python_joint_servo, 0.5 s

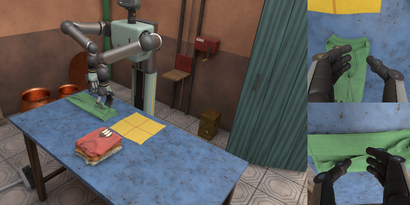R joints 100 13 -109 111 -72 -2 98, 447 -12 896, 10 1 -100, 1 100 1, 31, tips 0 -25 144, 23 24 146, 0 24 146, -23 24 146. L joints 110 35 -125 103 -64 11 -26, 527 218 902, -1 0 -100, 100 -2 -1, 32, tips 0 26 145, 23 -24 147, 0 -24 146, -23 -24 146. Torso joints 729. Base. Camera 1437 1307 1716, -70 -53 -48, -63 77 6
right.servo_j([1.747, 0.218, -1.895, 1.932, -1.252, -0.040, 1.708])
right.gripper.move(0.031)
right.move_thumb(0.000, -0.025, 0.144)
right.move_index(0.023, 0.024, 0.146)
right.move_middle(0.000, 0.024, 0.146)
right.move_ring(-0.023, 0.024, 0.146)
left.servo_j([1.919, 0.616, -2.187, 1.795, -1.119, 0.192, -0.458])
left.gripper.move(0.032)
left.move_thumb(0.000, 0.026, 0.145)
left.move_index(0.023, -0.024, 0.147)
left.move_middle(0.000, -0.024, 0.146)
left.move_ring(-0.023, -0.024, 0.146)
torso.move(0.729)
base.move(0.000, 0.000, 0.000)

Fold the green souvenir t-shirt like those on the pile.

right.servo_j([1.751, 0.074, -1.901, 1.823, -1.230, 0.004, 1.755])
right.move_thumb(0.000, -0.025, 0.145)
left.servo_j([1.914, 0.583, -2.203, 1.759, -1.101, 0.205, -0.852])
left.gripper.move(0.031)
left.move_thumb(0.000, 0.025, 0.144)
left.move_index(0.023, -0.024, 0.146)
